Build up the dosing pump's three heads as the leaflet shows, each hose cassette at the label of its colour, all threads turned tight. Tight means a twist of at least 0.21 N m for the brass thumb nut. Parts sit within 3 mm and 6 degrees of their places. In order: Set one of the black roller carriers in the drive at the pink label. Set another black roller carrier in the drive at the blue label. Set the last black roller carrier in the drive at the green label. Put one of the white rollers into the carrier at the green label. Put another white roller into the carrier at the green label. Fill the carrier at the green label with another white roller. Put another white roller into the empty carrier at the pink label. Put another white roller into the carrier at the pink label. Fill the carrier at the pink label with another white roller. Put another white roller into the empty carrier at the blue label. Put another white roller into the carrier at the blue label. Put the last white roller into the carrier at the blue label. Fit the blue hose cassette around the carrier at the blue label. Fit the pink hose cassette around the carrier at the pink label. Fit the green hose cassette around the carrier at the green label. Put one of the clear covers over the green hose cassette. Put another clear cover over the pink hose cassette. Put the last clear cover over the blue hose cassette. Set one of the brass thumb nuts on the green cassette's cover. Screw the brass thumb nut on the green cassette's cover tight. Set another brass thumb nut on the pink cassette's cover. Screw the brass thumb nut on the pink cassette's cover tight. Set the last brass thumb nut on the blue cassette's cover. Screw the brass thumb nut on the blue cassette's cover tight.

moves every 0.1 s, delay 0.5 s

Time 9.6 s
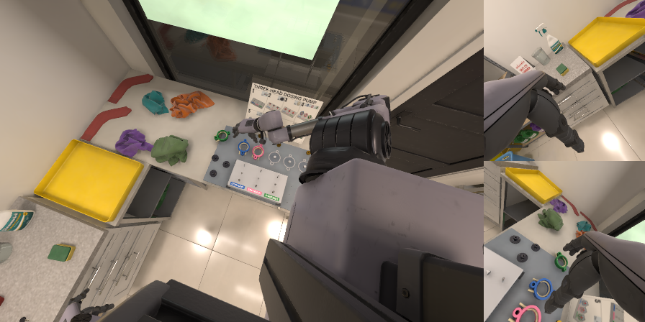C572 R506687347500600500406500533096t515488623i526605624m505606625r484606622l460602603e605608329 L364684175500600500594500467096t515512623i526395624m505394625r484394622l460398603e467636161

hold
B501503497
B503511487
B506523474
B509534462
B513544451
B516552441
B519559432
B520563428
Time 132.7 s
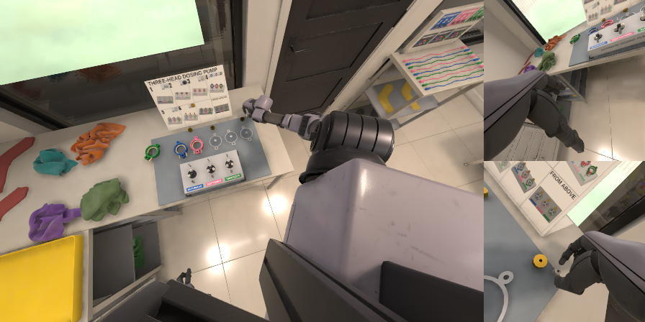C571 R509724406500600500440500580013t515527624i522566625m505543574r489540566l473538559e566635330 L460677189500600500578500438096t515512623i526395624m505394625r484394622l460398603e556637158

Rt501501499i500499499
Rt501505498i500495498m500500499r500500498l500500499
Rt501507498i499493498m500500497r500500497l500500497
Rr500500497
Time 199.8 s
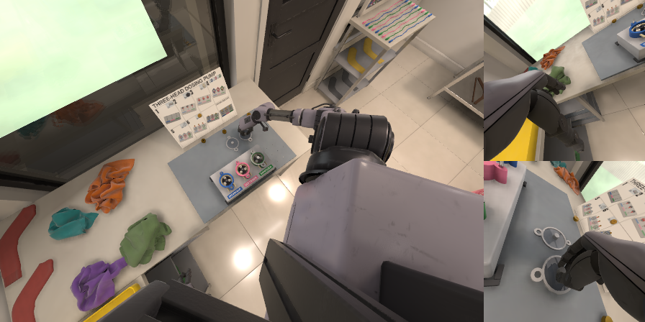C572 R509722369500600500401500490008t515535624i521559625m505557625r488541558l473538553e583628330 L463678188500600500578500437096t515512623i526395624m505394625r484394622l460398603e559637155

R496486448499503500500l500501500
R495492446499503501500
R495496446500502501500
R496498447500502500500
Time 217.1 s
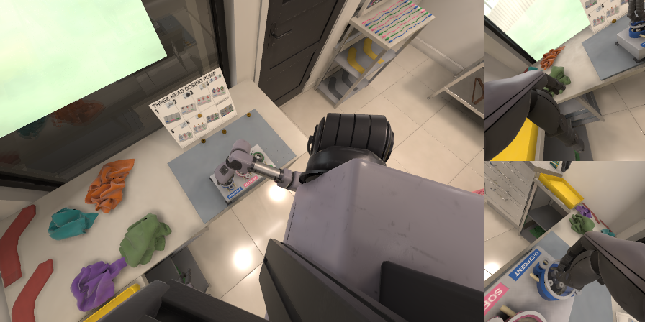C572 R485699290497600499426498432002t515537624i521550624m505557625r488543555l472540551e573649273 L463678188500600500578500437096t515512623i526395624m505394625r484394622l460398603e559637155

R500505500
hold
R500501500
hold
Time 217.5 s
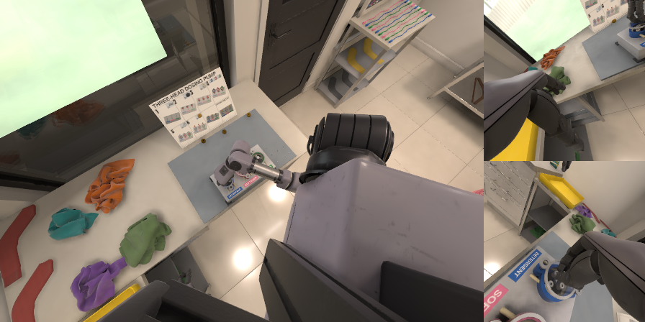C572 R485700289497600499426498432002t515537624i521550624m505557625r488543555l472540551e573649272 L463678188500600500578500437096t515512623i526395624m505394625r484394622l460398603e559637155

Rt500508498i500499500m500491497
hold
hold
R500503501499499500500
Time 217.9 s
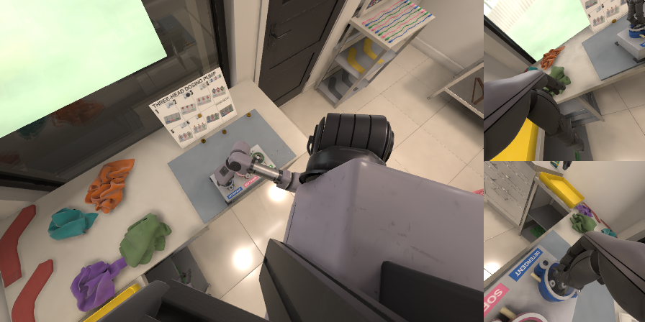C572 R485702289497600499426498432002t515537624i521550624m505557625r488543555l472540551e573649272 L463678188500600500578500437096t515512623i526395624m505394625r484394622l460398603e559637155

R500505502497499499500
R500505502
R500505500
R500503499500499500500
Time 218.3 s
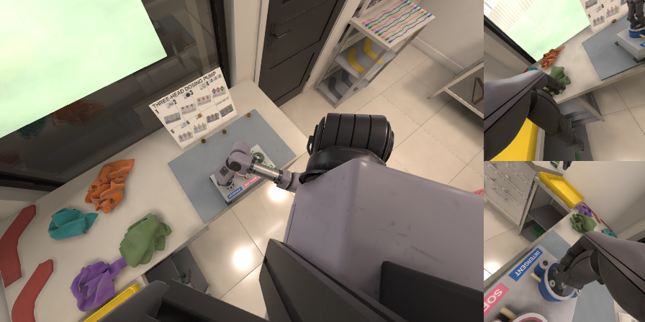C572 R485702289497600499426498432002t515536624i521549624m505556626r488543555l472540551e573649272 L463678188500600500578500437096t515512623i526395624m505394625r484394622l460398603e559637155

R499502499
R500501500
R501501499500501500500
R501500500
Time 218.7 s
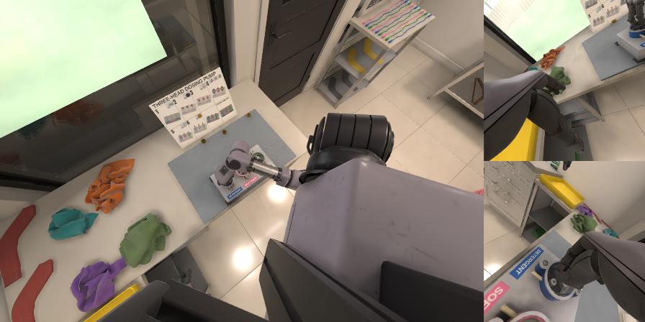C572 R485704290498600497427496432002t515536625i521549624m505556626r488543555l472540551e573649275 L463678188500600500578500437096t515512623i526395624m505394625r484394622l460398603e559637155

R500500501
hold
R500501501t500509497i500498500m500491496
R500501500
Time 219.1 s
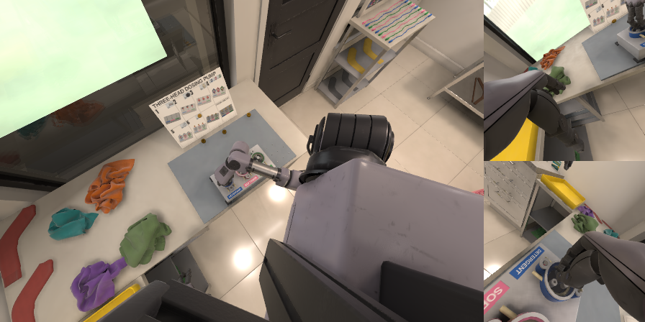C572 R485704289498600497428496431001t515536625i521549624m505556626r488543555l472540551e572649274 L463678188500600500578500437096t515512623i526395624m505394625r484394622l460398603e559637155

R500501499t501511497m500493497
hold
hold
hold
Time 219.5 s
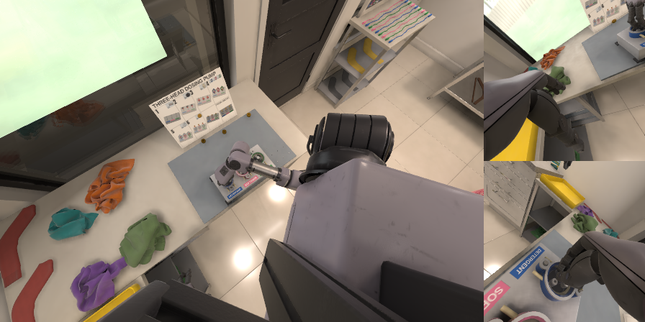C572 R485704290498600497427496432001t515537625i521549624m505556626r488543555l472540551e572649274 L463678188500600500578500437096t515512623i526395624m505394625r484394622l460398603e559637155

Rt500510496i500495498m500492497
Rt500513495i499493497m500491496
Rt501515494i499492497m500490496
Rm500491495
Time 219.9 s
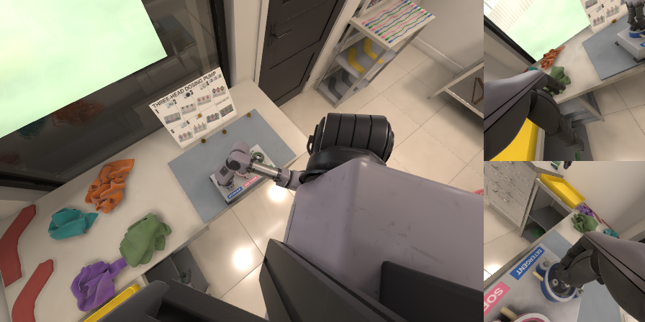C572 R485705289498600497427496432000t516540624i521550625m505554626r488543555l472540551e572649274 L463678188500600500578500437096t515512623i526395624m505394625r484394622l460398603e559637155

Rt501507496i500498498m500497497r500499503l500499502
Rt500492500i501509501m500509500r500499505l501498505
Rt499482501i502517500m500512500r500496507l500499506
Rt499481502i501513500m500514500r500498507l500499505
Rt499486502i501510500m500510501r500500506l500499504
Rt500495501r500501503
Rt500499500m500502500
Rt500501500
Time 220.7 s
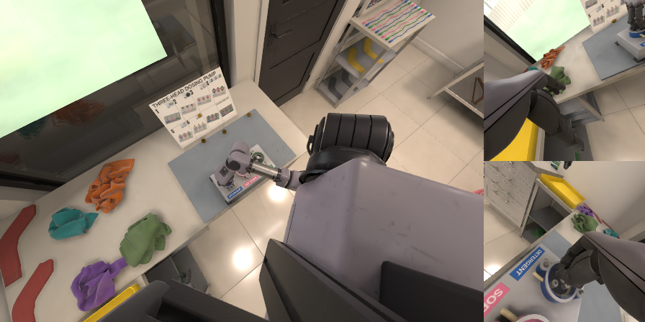C572 R485705289498600497427496432000t516542622i521554625m505555625r488542558l473539553e572649274 L463678188500600500578500437096t515512623i526395624m505394625r484394622l460398603e559637155

hold
hold
hold
hold
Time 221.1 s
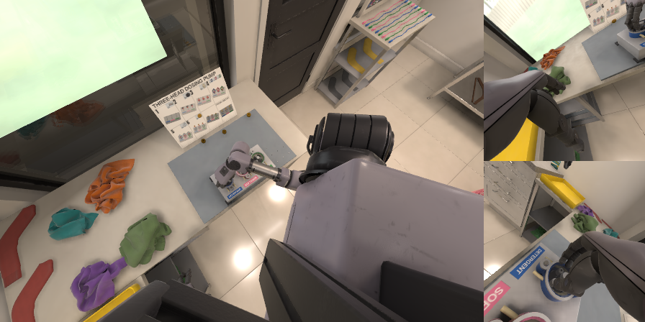C572 R485705289498600497427497432032t515522625i522569626m505569626r489540566l473538559e572649274 L463678188500600500578500437096t515512623i526395624m505394625r484394622l460398603e559637155

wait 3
R500499500
R500490500
R499483502t500499500i500501500m500501501
R494486511t500498500i500503500m500503501
R487497521500502500500m500502500
R483504529500508499500
R481508532500514499500
R477511538500517499500
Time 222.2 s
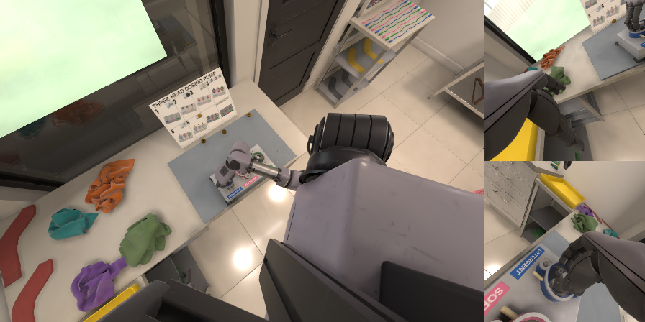C572 R485703289498600497427497432031t515523625i522570626m505570625r489540566l473538559e572649274 L463678188500600500578500437096t515512623i526395624m505394625r484394622l460398603e559637155

R474514542501517500500
R472514546501517500500
R473515547501517500500
R472516547501517500500
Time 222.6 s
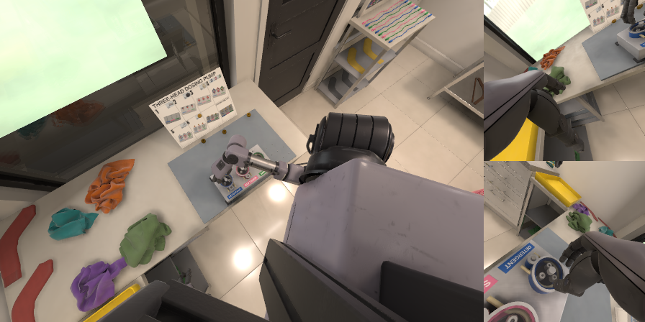C572 R480701297499600497424497435036t515522625i523572626m505572625r489540566l473538559e570650282 L463678188500600500578500437096t515512623i526395624m505394625r484394622l460398603e559637155

R472516546502517500500
R472515546502517499500
R472515546502518499500
R474514542502518500500
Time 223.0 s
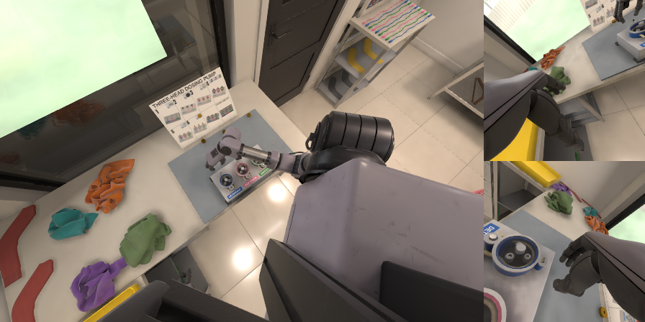C572 R470706314499600497411498455036t515522625i523572626m505572625r489540566l473538559e563650294 L463678188500600500578500437096t515512623i526395624m505394625r484394622l460398603e559637155

R478513536502518500500
R480513533501515500500
R481512529501510500500
R486511523
